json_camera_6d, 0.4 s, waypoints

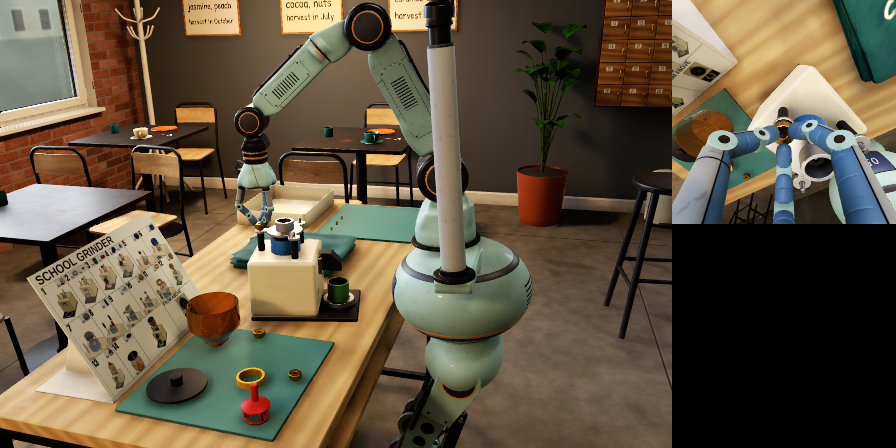R -192 -11 1564, 3 95 32, 99 -8 14, 14, tips 0 -14 144, 15 5 145, -13 8 145. Base. Camera 738, -3 -94 -33
{"arm": {"position": [-0.192, -0.011, 1.564], "rotation": [-0.158, -0.315, 0.936, 0.987, -0.083, 0.139], "gripper": 0.014, "thumb": [0.000, -0.014, 0.144], "index": [0.015, 0.005, 0.145], "middle": [-0.013, 0.008, 0.145]}, "base": [0.000, 0.000, 0.000]}

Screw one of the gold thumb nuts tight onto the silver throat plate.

{"arm": {"position": [-0.193, -0.008, 1.565], "rotation": [-0.168, -0.314, 0.934, 0.985, -0.086, 0.148], "gripper": 0.037, "thumb": [0.000, -0.026, 0.147], "index": [0.022, 0.013, 0.147], "middle": [-0.023, 0.013, 0.147]}, "base": [0.000, 0.000, 0.000]}
